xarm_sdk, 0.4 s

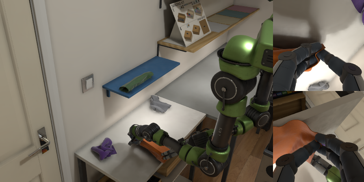R 385 133 70, 64 53 -55, -28 84 47, 0, tips 0 -5 146, 12 3 147, -12 3 147. L 591 146 73, 40 -29 -87, 91 19 36, 0, tips 0 5 146, 12 -3 147, -12 -5 148. Camera -189 1071 1093, 55 -67 -50, -76 -64 1
right.set_servo_cartesian([385.5, 132.8, 69.6, 139.7, 43.4, 168.4])
right.set_gripper_position(0)
right.move_thumb(0.0, -4.9, 145.8)
right.move_index(11.5, 2.5, 147.2)
right.move_middle(-11.5, 3.1, 147.1)
left.set_servo_cartesian([591.3, 146.2, 72.5, 157.3, 19.8, 93.6])
left.set_gripper_position(0)
left.move_thumb(0.0, 5.3, 145.8)
left.move_index(11.5, -3.2, 147.1)
left.move_middle(-11.5, -5.2, 147.8)

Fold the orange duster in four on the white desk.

right.set_servo_cartesian([383.2, 162.0, 49.9, 139.9, 42.1, 170.3])
right.move_thumb(0.0, 7.9, 139.2)
right.move_index(11.5, -8.1, 142.1)
right.move_middle(-11.5, -6.9, 142.3)
left.set_servo_cartesian([590.3, 177.4, 52.1, 160.5, 22.6, 96.7])
left.move_thumb(0.0, -7.3, 139.7)
left.move_index(11.5, 6.7, 142.4)
left.move_middle(-11.5, 6.5, 142.6)
